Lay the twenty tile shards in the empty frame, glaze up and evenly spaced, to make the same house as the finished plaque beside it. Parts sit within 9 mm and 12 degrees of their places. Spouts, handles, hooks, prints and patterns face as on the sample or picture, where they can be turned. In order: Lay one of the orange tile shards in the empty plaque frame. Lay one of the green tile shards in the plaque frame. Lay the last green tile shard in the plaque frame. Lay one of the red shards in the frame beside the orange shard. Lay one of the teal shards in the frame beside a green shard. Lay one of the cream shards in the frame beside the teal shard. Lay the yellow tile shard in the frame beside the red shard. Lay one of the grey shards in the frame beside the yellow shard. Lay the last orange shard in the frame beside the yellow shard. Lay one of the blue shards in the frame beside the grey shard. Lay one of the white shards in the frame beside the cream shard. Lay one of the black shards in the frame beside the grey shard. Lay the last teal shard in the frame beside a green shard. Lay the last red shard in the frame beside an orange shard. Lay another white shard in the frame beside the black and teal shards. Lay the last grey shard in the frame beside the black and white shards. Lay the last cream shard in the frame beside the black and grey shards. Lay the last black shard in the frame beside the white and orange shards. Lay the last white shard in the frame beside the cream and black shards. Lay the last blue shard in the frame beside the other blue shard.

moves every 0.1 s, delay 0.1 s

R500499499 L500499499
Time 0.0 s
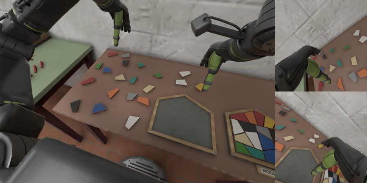C553 R554565315500600501531499595096t515488623i521606624m504606625r487607622l472604602e612511250 L485557360500600499469499405096t515512623i521394624m504394625r487393622l472396602e412544320

R500497499 L500496499
R500490499e500491500 L500490499e500491500
R500481498e500483500 L500482498e500483500
R500475499e500478500 L500475498e501478501
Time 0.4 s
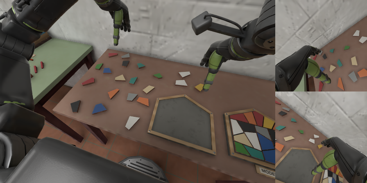C553 R554564315500600501531500595096t515488623i521606624m504606625r487607622l472604602e612512250 L485556360500600499469499405096t515512623i521394624m504394625r487393622l472396602e412545320

R500474499e500478500 L500473499e502477501
R500476499e500479500 L501476499e501478501
R501479498e500480500 L501479498e501480500
R501480498e500480500 L500479498e500480500
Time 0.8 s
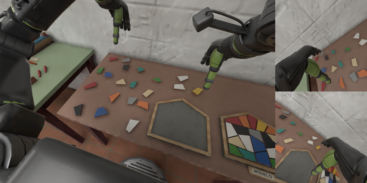C553 R554563315500600501531500595096t515488623i521606624m504606625r487607622l472604602e612512250 L485555360500600499469499405096t515512623i521394624m504394625r487393622l472396602e412544320

R500480499e500480501 L500480499e500480500
R500485499e500482502 L500485499e499483500
Re501490502 L500493499e499491500
hold
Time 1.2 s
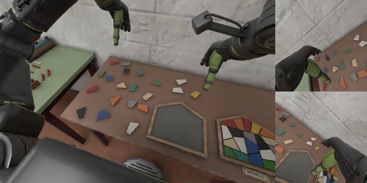C553 R554565315500600501531499595096t515488623i521606624m504606625r487607622l472604602e612512250 L485557360500600499469499405096t515512623i521394624m504394625r487393622l472396602e412544320

hold
hold
hold
hold
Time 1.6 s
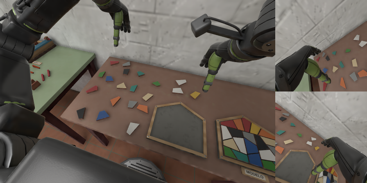C553 R554565315500600501531500595096t515488623i521606624m504606625r487607622l472604602e612511250 L485557360500600499469499405096t515512623i521394624m504394625r487393622l472396602e412544319

Li499500500m500507500r500502500
Li497500500m500533494r500520501l501508504
Li495500500m501556473r501552487l503537506
Li495500500m502552457r502563458l507561486
Lm502529460r502543447l506555457
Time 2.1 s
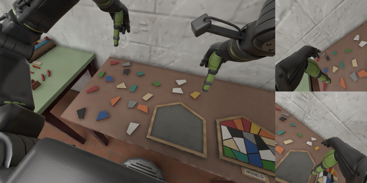C553 R554565315500600501531500595096t515488623i521606624m504606625r487607622l472604602e612511250 L485557360500600499469499405086t515512623i518395624m504427618r488417622l473408608e412544320

Lr502515460l505527453
Lm501502491r501502485
Lm500500494r500500498l500499491
Lm500500496r500500498
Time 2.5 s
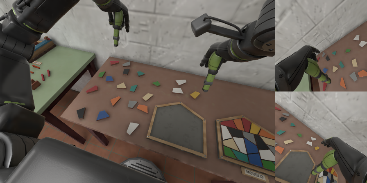C553 R554565315500600501531500595096t515488623i521606624m504606625r487607622l472604602e612511250 L485557360500600499469499405072t515512623i515395624m506456578r490460569l479461563e412544320

Lr500499497l500500498
R500500499 Lr500500498l500500499
R499502500500498501500e503507503 Lr500500498
R499505501500497501500e505513506
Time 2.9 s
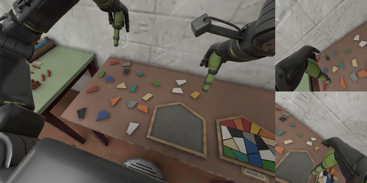C553 R554565315500600501531500595096t515488623i521606624m504606625r487607622l472604602e612511250 L485557360500600499469499405072t515512623i515395624m506456575r490460567l479461560e412544320

R500507501500497501500e507517507
R500509502500496502500e508521508
R500510503500495502500e509525508
R501512503500495502500e510529508
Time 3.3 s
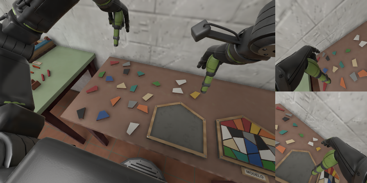C553 R553568317498600500526500597096t515488623i521606624m504606625r487607622l472604602e615518253 L485557360500600499469499405072t515512623i515395624m506456575r490460566l479461560e412544320

R503514503501496503500e511534506
R505516504501497503500e511535504
R508517504501497503500e510538502
R510518503501498502500e510541500
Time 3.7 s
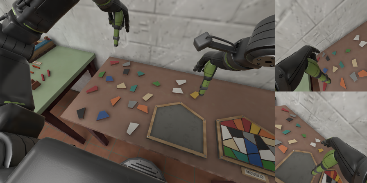C553 R555576319493600500519501598096t515488623i521606624m504606625r487607622l472604602e621536255 L485557360500600499469499405072t515512623i515395624m506456575r490460566l479461560e412544319

R513520502501499502500e509540496
R516521502e508539493
R519520501501501501500e507539490 L500498498e502500501
R521521499501503500500e506538487 Le500500500
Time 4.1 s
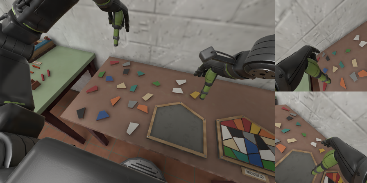C553 R560583320491600501517500598096t515488623i521606624m504606625r487607622l472604602e624549253 L485557360500600499469499405072t515512623i515395624m506456575r490460566l479461560e411544319

R522522497501503499500e505535485
R523522496500503498500e504531484
R524521494500504498500e502528483
R524519493499504497500e502523483
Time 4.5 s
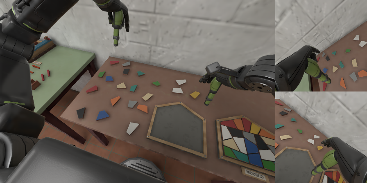C553 R570593320492600502522500598096t515488623i521606624m504606625r487607622l472604602e626564247 L485557360500600499469499405072t515512623i515395624m506456575r490460566l479461560e411544320

R522518492499504497500e501520484
R520516492499504497500e500518485
R517513492499503497500e500514487
R514511493499502497500e500511489
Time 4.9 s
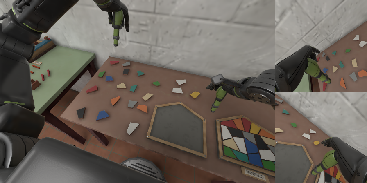C553 R580602317496600501528500596096t515488623i521606624m504606625r487607622l472604602e627573239 L485557360500600499469499405072t515512623i515395624m506456575r490460566l479461560e411544320

R511508494499502497500e500509492
R507504496
R503501498
hold
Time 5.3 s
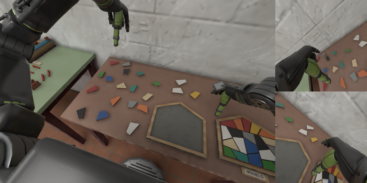C553 R585606315500600500530500595096t515488623i521606624m504606625r487607622l472604602e627577235 L485557360500600499469499405072t515512623i515395624m506456575r490460566l479461560e411544320

hold
R499499499
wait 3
R499498498
hold
hold
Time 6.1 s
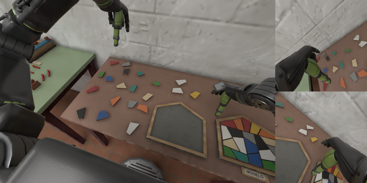C553 R585606315500600500530500595096t515488623i521606624m504606625r487607622l472604602e627577235 L485557360500600499469499405072t515512623i515395624m506456575r490460566l479461560e411544320

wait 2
Ri499500500m500493500r500499500
Ri497500500m500467494r500480501l501492504
Ri495500500m501444473r501448487l503463506
Ri495500500m502448456r502437457l507439486
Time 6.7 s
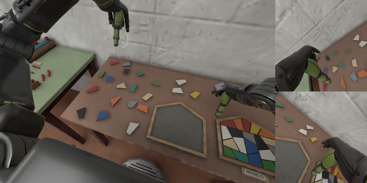C553 R585606315500600500530500595092t515488623i519606624m504585623r487595623l472600605e627577235 L485557360500600499469499405072t515512623i515395624m506456575r490460566l479461560e411544320

Rm501471460r502457447l507445457
Rr502485460l504472453
Rm501498493r501498486l501496471
Rm501500494r500500498l500501493
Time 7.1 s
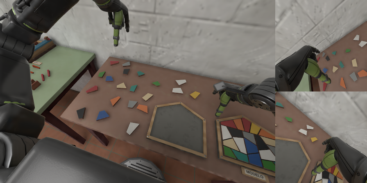C553 R585606315500600500530500595071t515488623i515605624m506544579r490540570l479538565e627577235 L485557360500600499469499405072t515512623i515395624m506456575r490460566l479461560e411544320

Rr500500498l501500498
Rm500500497r500501497l500500498 B504497506
Rr500500498l500500498 B513489520
Rr500500498 B522482534
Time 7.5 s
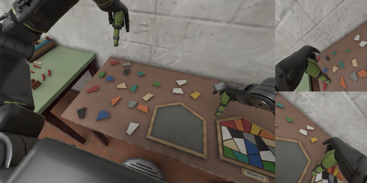C552 R586605315500600500530500595072t515488623i515605624m506544574r490540567l479539560e628577234 L485557360500600499469499405072t515512623i515395624m506456575r490460566l479461560e412544321

B524480536
B517485525
hold
hold
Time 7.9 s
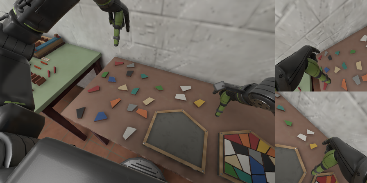C553 R585607314499600499530501595071t515488623i515605624m506544575r490540566l479539560e624577233 L485558360499600498469498405072t515512623i515395624m506456575r490460566l479461560e409544318

hold
hold
hold
hold
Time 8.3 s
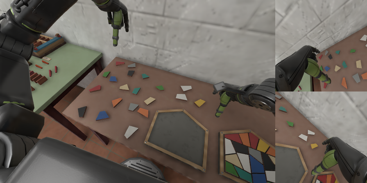C552 R586605315500600500530500595071t515488623i515605624m506544575r490540566l479539560e629577236 L485556360500600499469500405072t515512623i515395624m506456575r490460566l479461560e413544320

hold
hold
hold
hold
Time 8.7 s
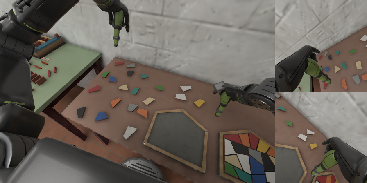C553 R585606315500600500530500595071t515488623i515605624m506544575r490540566l479539560e627577234 L485557360500600499469499405072t515512623i515395624m506456575r490460566l479461560e411544319

L499499499
hold
R499501501t500508502i500486502 L500502501t500492502i500514502
R494503501t500512502i500483502 L496507503t500488502i500517502
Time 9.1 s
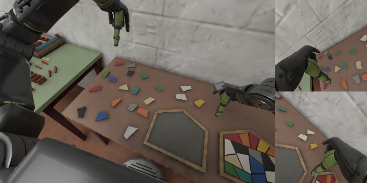C553 R585606315500600500530500595071t515488623i515605624m506544575r490540566l479539560e627577235 L485557360500600499469499405072t515512623i515395624m506456575r490460566l479461560e412544320

R486506501500501500500t500511501i500485501 L491516506500499499500t500489501i500515501
R474511502t500511500i500489500 L483528512499497497500t500489500i500509500
R464515504500502500500t500509500i500489500 L477539519499497496500t500491500i500504500
R456518506501502500500t500510500i500495500 L472544524499496496500t499500500
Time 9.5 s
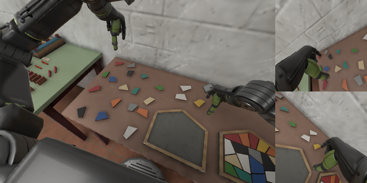C553 R577610316500600500531500595047t515502625i515585626m506544575r490540566l479539560e624580240 L480567365502600498471499404048t515498625i515414626m506456575r490460566l479461560e407548318

R452519507501502500500t500510500i500496500 L469545526500496496500t500490500i501512499m500500498r500500498l500500499
R451519507500502500500t500505500i500499500 L469546526500496496500t500498500i500501500m500500499r500499500l501500500
R452519506500503500500t500506500i501488499m500500498r500500499l500501499e466519535 L469546526500496496500t500498500m500500501r500500501l501500500
R452519506501503500500t500502500i500498500m500500499r500500499e464517532 L470545526500495495500t500500499m500500501r500500501
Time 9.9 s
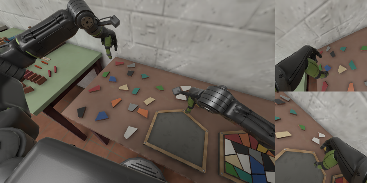C553 R557619319499600500535500594034t515512625i515580626m506544574r490540566l479539560e613590254 L468587376509600497477499403038t515491625i516419625m506456573r490460565l479461559e398558311

R452518506501502500500t500503500m500500501r500501500 L470545526500495495500
R452519506500502500500m500500501r500500501 L470545526500496496500e495509494
R453519506501502500500l500500501 L471545527500496496500
R453519506501502500500 L471545527500495496500
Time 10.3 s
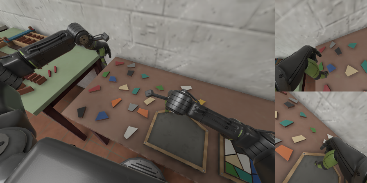C553 R536627322500600500538500592030t515515625i515578626m506544574r490540566l479540559e597598267 L455607388516599497483499401040t515491624i515416626m506456574r490460566l479461560e394563306

R453519506501502500500e456510517 L472545525500495496500
R454518506501502500500e457507515 L473545525500496496500
R459518505500502500500e460506511 L475544523501496496500
R468518504500502500500 L481543517501497497500
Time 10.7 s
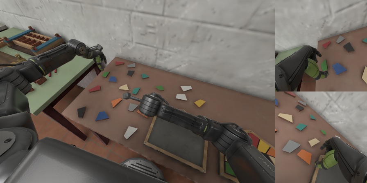C553 R516636325500600501541499591030t515515625i515578626m506544574r490540567l478539560e578603274 L443628400522598497490499401040t515491624i515416626m506456574r490460566l479461560e397570307

R478516502 L488538511500498498500
R490511500 L496527505
R498506499 L500515501501499500500
R500502499 L501505499
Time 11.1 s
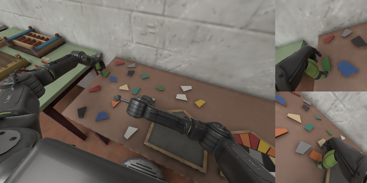C553 R508642327501600501543499590030t515515625i515578626m506544574r490540567l478539560e568605275 L438643404525597498492500400040t515491624i515416626m506456574r490460566l479461560e403577309

hold
hold
L501498499
hold
hold
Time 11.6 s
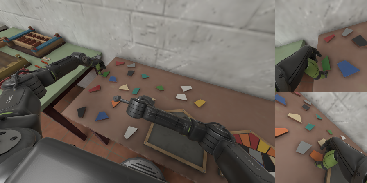C553 R507643327501600501543499591030t515515625i515578626m506544574r490540567l478539560e568605275 L438644404525597499493500400040t515491624i515416626m506456574r490460566l479461560e404578310

R502499498 L502496498
L503496498
R502499499 L502497498
L501498498
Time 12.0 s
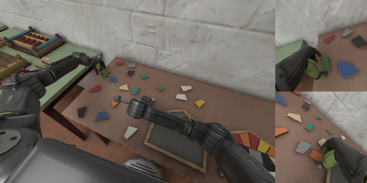C553 R508643327500600501542499591030t515515625i515578626m506544574r490540567l478539560e568605275 L438644404525597499493500400040t515491624i515416626m506456574r490460566l479461560e403578310

hold
hold
R501502499
R501506499
R501509498
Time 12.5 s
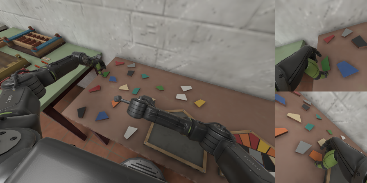C553 R508643327500600501543499591030t515515625i515578626m506544574r490540567l478539560e568605275 L438644404525597499493500400040t515491624i515416626m506456574r490460566l479461560e403578310

R501509498
R501507499
R501505499
hold
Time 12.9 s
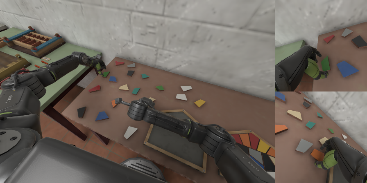C553 R508647327501600501543499590030t515515625i515578626m506544574r490540567l478539560e568607273 L438644404525597498493500400040t515491624i515416626m506456574r490460566l479461560e403578310

hold
hold
R501500499
R501501499
R500501499
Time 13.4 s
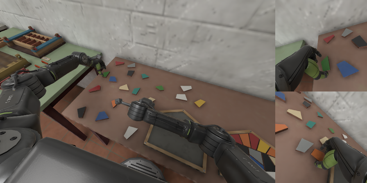C553 R508648327500600501543499591030t515515625i515578626m506544574r490540567l478539560e568607273 L438644404525597498493500400040t515491624i515416626m506456574r490460566l479461560e403578310

R500501499
R500502499
R501502499
R501502499
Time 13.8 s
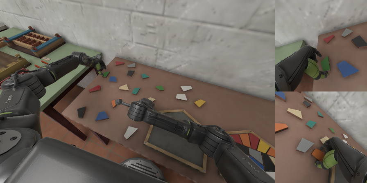C553 R508649327501600501543499591030t515515625i515578626m506544574r490540567l478539560e568608273 L438644404525597498493500400040t515491624i515416626m506456574r490460566l479461560e403578310

R501502499
R501499499
hold
hold
hold
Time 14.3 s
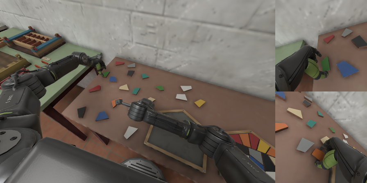C553 R508650327500600501543499591030t515515625i515578626m506544574r490540567l478539560e568608273 L438644404525597498493500400040t515491624i515416626m506456574r490460566l479461560e403578310

Rt500501499
hold
R501498498
R501497498
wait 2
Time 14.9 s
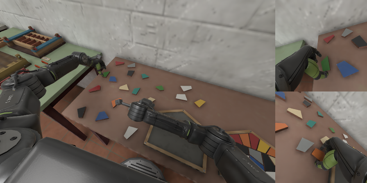C553 R508649327500600501543499591029t515516624i515578626m506544574r490540567l478539560e568608273 L438644404525597498493500400040t515491624i515416626m506456574r490460566l479461560e403578310

hold
Rt500504501i500495500
hold
Ri500495500
Rt500505500i500494500
Rt500505500i500494500
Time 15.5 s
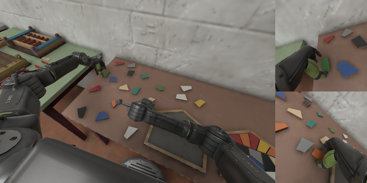C553 R508649327501600501543499590024t515520625i515574626m506543574r490540567l478539560e568608273 L438644404525597498493500400040t515491624i515416626m506456574r490460566l479461560e403578310

Rt500502500i500494500
Rt500503499i500497499r500500499
Rt500508498i501492498m500500498r500500498l501500499
Rt501515497i502487497m500500497r500500497l501500497
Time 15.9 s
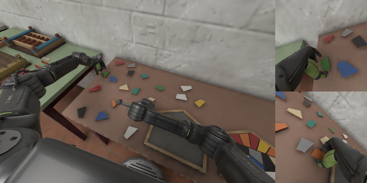C553 R508649327501600501543499591020t515521625i515570626m506543574r490540566l478540560e568608273 L438644404525597498493500400040t515491624i515416626m506456574r490460566l479461560e403578310

Rt501516496i502485496m500500497r500500497
R500494499m500500497r500500497
R501486499m500500497r500500497l500500498
R503479499500497500500t501515497m500500497r500500497l500500498
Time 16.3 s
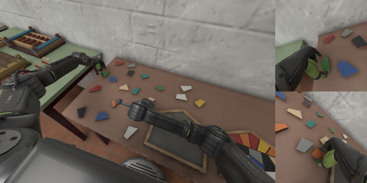C553 R508648327501600501543499590018t515523624i516569625m506544570r490540563l479540557e568608273 L438644404525597498493500400040t515491624i515416626m506456574r490460566l479461560e403578310

R507475498500493500500m500500497r500500497l500500498
R515477496500485500500m500500497r500500497l501501498
R523485495500475500500e545486495
R529493494500468500500m500500497r500501498l500501498e557483487
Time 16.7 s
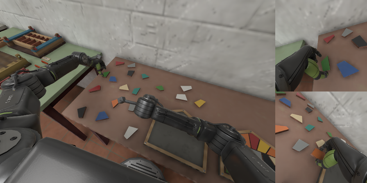C553 R513639326501600501527499596018t515523624i516569625m506544567r490540559l479540554e575604274 L438644404525597498493500400040t515491624i515416626m506456574r490460566l479461560e404578309

R533498493500462501500e562479480
R535499492500460501500e561474475
R536499492500459500500m500501498r499501498l500501498
R534499492500460500500
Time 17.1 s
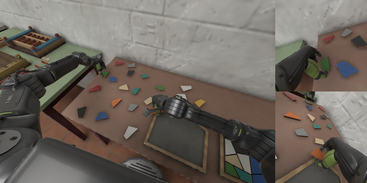C553 R526638323500600502471499596018t515523624i516569625m506544564r490541558l479541553e600595266 L438643404524597498493500400040t515491624i515416626m506456574r490460566l479461560e403578310

R532499493499462500500e536464483
R531499494499465501500r500502499e527463489
R530500495500467501500
R529502496500468501500
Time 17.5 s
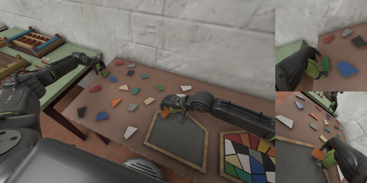C553 R540638321500600501425499566019t515523624i516569625m506545563r490542556l478542551e616581258 L438644404525597498493500400040t515491624i515416626m506456574r490460566l479461560e403578310

R526504496500471500500
R522506496500475500500
R515506496500482501500
R508504497500490501500
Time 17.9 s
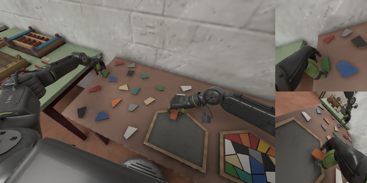C553 R550641320499600501405499532019t515523624i516569625m506545563r490543556l478542551e619576255 L438644404525597498493500400040t515491624i515416626m506456574r490460566l479461560e403578310

R504502498500495500500
R501500498
hold
hold
hold
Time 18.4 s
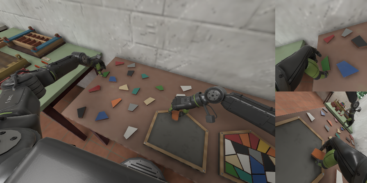C553 R551642319499600501403499525019t515523624i516569625m506545563r490543556l478542551e618578255 L438644404525597498493500400040t515491624i515416626m506456574r490460566l479461560e403578310

hold
hold
L500498498
hold
L500499498
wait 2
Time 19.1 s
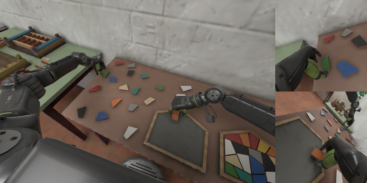C553 R551642319499600501403499525019t515523624i516569625m506545563r490543556l478542551e619578255 L438644404525597498493500400040t515491624i515416626m506456574r490460566l479461560e403578309

R501500496501500500500t502515496 L501503499
R501501494 L500507499
R501503495501500500500 L500509499
R501504497 L500509499
